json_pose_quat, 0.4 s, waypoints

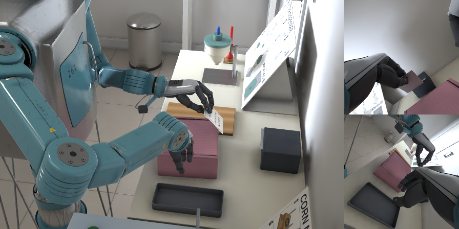R 425 -112 953, 14 3 -99, 11 99 4, 28, tips 15 25 125, 21 69 125, 4 68 125. L 472 77 1000, 70 -1 -71, -71 0 -70, 0, tips 15 -38 125, 22 -50 125, 4 -51 126. Base. Camera 518 -1046 1785, -11 81 -58, 99 13 0
{"right": {"position": [0.425, -0.112, 0.953], "rotation": [0.071, 0.058, 0.996, 0.018], "gripper": 0.028, "thumb": [0.015, 0.025, 0.125], "index": [0.021, 0.069, 0.125], "middle": [0.004, 0.068, 0.125]}, "left": {"position": [0.472, 0.077, 1.000], "rotation": [0.263, -0.653, 0.656, -0.272], "gripper": 0.000, "thumb": [0.015, -0.038, 0.125], "index": [0.022, -0.050, 0.125], "middle": [0.004, -0.051, 0.126]}, "base": [0.000, 0.000, 0.000]}

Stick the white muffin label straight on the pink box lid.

{"right": {"position": [0.424, -0.112, 0.953], "index": [0.021, 0.068, 0.125]}, "left": {"position": [0.421, 0.068, 0.987], "rotation": [0.290, -0.658, 0.638, -0.275], "thumb": [0.015, -0.045, 0.123], "index": [0.021, -0.045, 0.124], "middle": [0.004, -0.049, 0.124]}}
